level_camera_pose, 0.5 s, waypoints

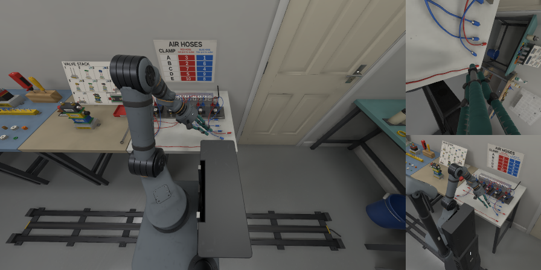R 29 595 496, 65 76 -1, 46 -38 80, 22. Base. Head -89 52. Camera 1547, 0 79 62, 100 0 0
R507649374565576499546462580022 B500500500 E500500

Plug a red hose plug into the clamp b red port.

R527662362570571499536465586022 E501500
